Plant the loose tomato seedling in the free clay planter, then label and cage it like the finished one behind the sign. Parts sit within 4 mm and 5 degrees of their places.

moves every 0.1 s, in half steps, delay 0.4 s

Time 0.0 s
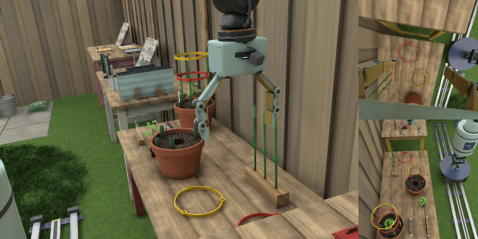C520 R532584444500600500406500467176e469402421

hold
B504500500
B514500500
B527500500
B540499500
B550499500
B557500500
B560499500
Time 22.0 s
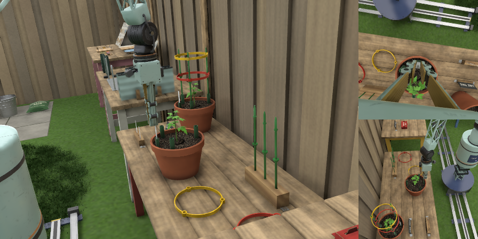C520 R463611552500600500467500595016e434415520

hold
hold
hold
R500500500500502500510
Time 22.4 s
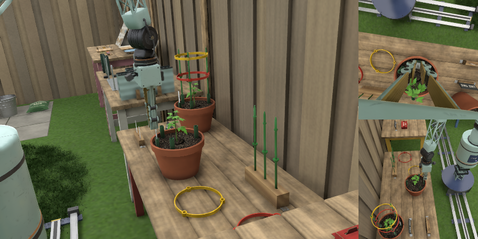C520 R463613552500600500467500594016e436418522

hold
hold
hold
hold
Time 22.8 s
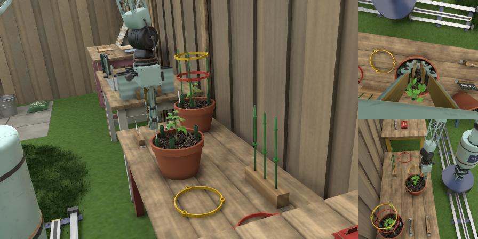C520 R463613552500600500467500595016e436418522

hold
R500468500
R502436499
R509410496
R522410495
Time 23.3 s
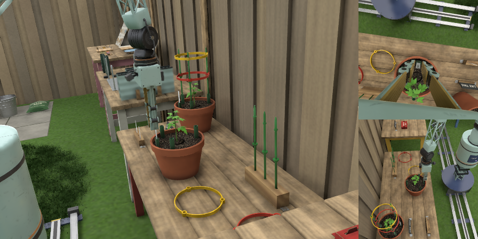C520 R463613552500600500468500595026e436418522

R547416487
R573424482
R593440477
R600452473
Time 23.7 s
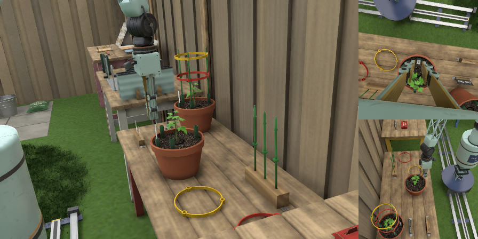C520 R465599552500600500468500595026e431410516

R605464472
R609472471
R609480471
R611488471
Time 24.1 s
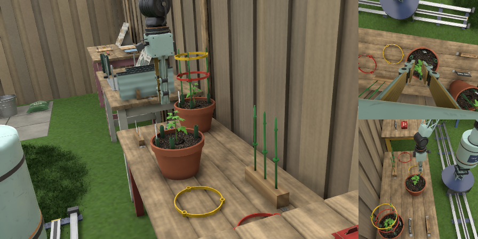C520 R480584548499600501468499595026e431402504

R611494471
R611496469499500496500
R611504469
R610506469
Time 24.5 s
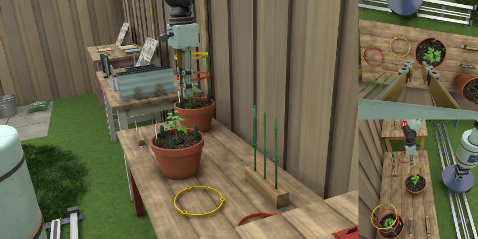C520 R502579542498600500468499595026e440404497

R610512469
R611514469
R611520471
R605524472
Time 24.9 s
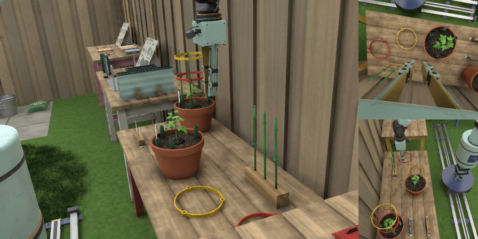C520 R525578536498600500468499595026e452411492

R592526474
R573522480
R542514488
hold
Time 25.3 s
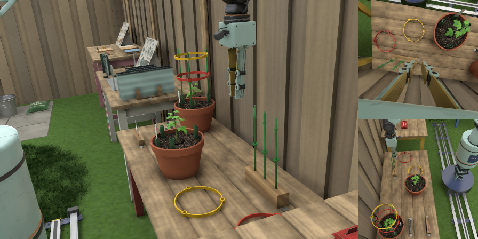C520 R548581529498600500468499595026e465421488

hold
R499500502
hold
hold
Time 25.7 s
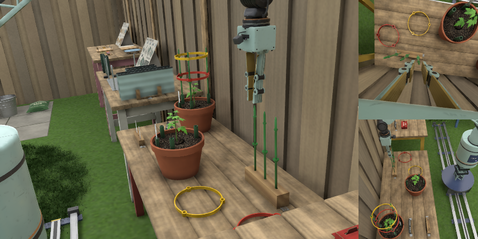C520 R561585526498600500468499595026e475431486

R504516501
R506534502
R506548502
R502548501
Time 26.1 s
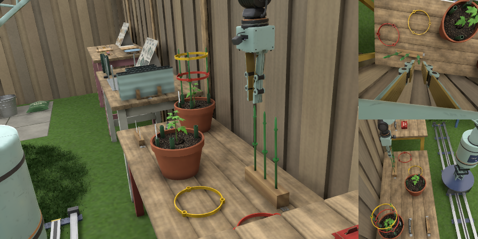C520 R561585526500600500468500595026e474430486

R500544500
R500536500
R498520499
hold
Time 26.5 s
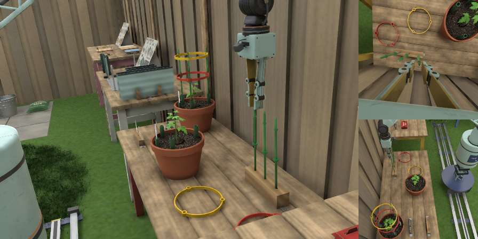C520 R562592526499600500468500595026e477434487

hold
hold
hold
R500500500500500500474
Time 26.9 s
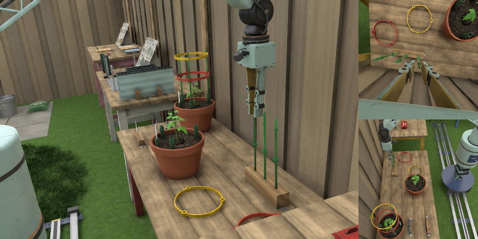C520 R562598526500600500468500595026e479438488

hold
hold
hold
hold
hold
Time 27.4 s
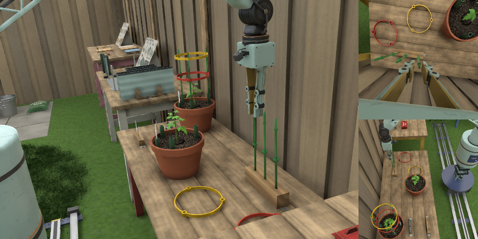C520 R562598526500600500468500595026e479438488

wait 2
R500468500
R499436502
R499410502
R497410503
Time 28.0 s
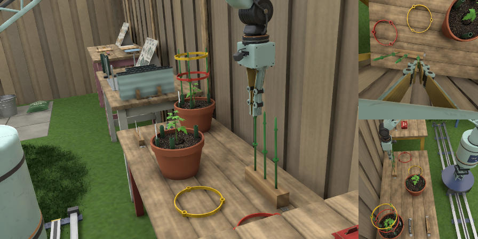C520 R562598526500600500468500595006e479438488

R481412516
R463414532
R446424548
R437430558
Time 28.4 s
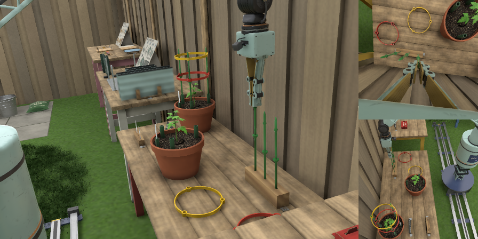C520 R562587526501600500468500595006e475431487

R432438569
R427446572
R427454574
R427456574
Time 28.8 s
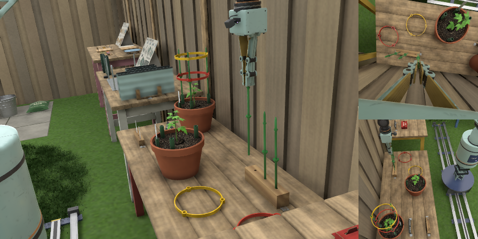C520 R555569532501600500468500595006e465421487

R424460575
R420464576
R420468576
R419470574
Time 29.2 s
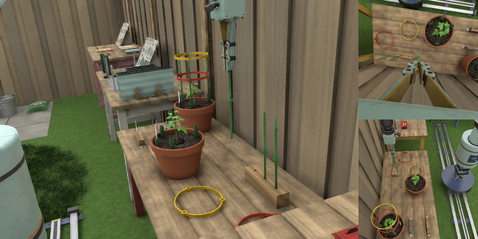C520 R540557547501600499468501595006e453412493

R417472571
R413476570
R409482565
R402484557
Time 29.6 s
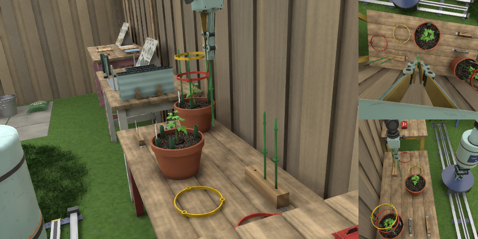C520 R523549563501600499468501595006e441407500

R397490545
R393494530
R392502503
R397508475
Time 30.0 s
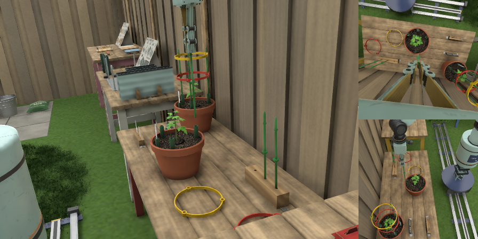C520 R505544578501600499468501595006e430402506

R419510456
R443508450
R472508466
hold
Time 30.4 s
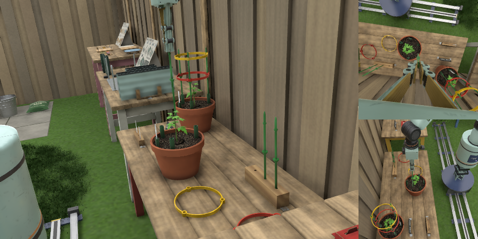C520 R482543584502600499468501595006e417396507

R502502499
hold
hold
hold
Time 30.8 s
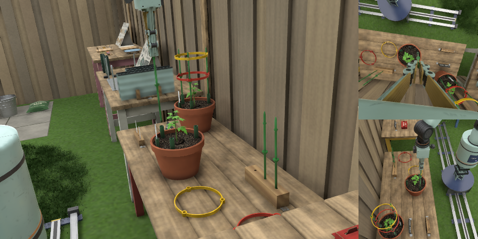C520 R469544576501600501468499595006e409389501

hold
R504512501
R508526502
R507532504
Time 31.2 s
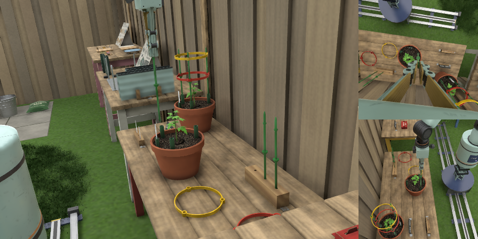C520 R469545576500600500468500595006e410390502

R504530501
R500528500
R500528500
R500518500
hold
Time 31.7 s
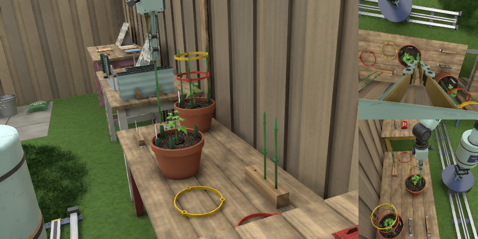C520 R470549576499600500468500595006e412392504

hold
hold
R498522499
R496542499
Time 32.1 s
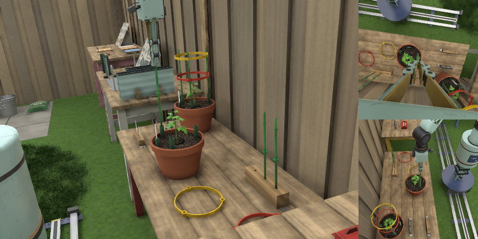C520 R471554576500600500468500595006e414394506

R496552499
R494542498
R496526499
R498510499500500500510
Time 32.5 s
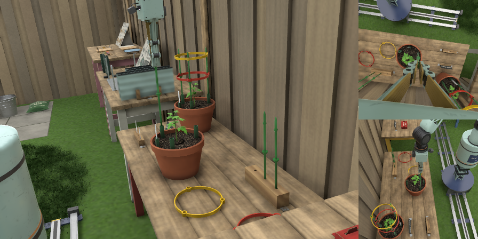C520 R470556576500600500468500595006e414394506

R500500500500500500506
R500500500
hold
hold
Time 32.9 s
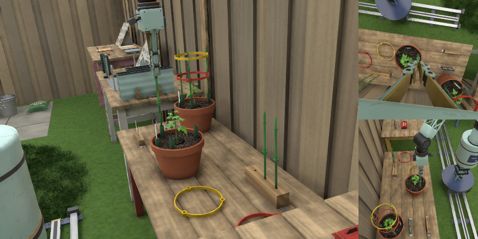C520 R470565576500600500468500595007e417397510

hold
hold
hold
hold
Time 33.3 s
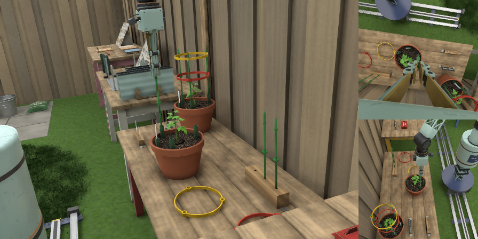C520 R469565575500600500468500595011e417397510

hold
hold
R500468500
R500436500
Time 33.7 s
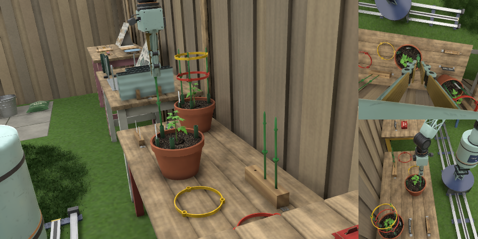C520 R469565576500600500468500595013e417397510

R503410497
R512412493500500500503
R538426475
R565444457499500502504
R588474442
